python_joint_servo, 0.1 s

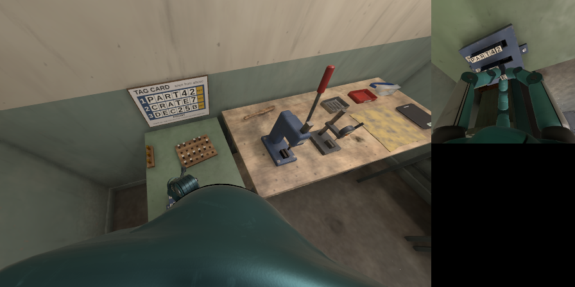R joints -40 -15 132 17 -84 165, 233 184 89, -13 -2 -99, -48 -87 8, 11, tips 0 -14 152, 12 7 153, -12 7 153. Torso joints 792. Base. Camera 99 8 823, 53 7 -84, 12 -99 0
arm.servo_j([-0.702, -0.263, 2.297, 0.290, -1.472, 2.872])
arm.gripper.move(0.011)
arm.move_thumb(0.000, -0.014, 0.152)
arm.move_index(0.012, 0.007, 0.153)
arm.move_middle(-0.012, 0.007, 0.153)
torso.move(0.792)
base.move(0.000, 0.000, 0.000)

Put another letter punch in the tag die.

arm.servo_j([-0.676, -0.270, 2.253, 0.324, -1.434, 2.841])
arm.gripper.move(0.000)
arm.move_thumb(0.000, -0.007, 0.149)
arm.move_index(0.007, 0.001, 0.149)
arm.move_middle(-0.008, 0.002, 0.150)
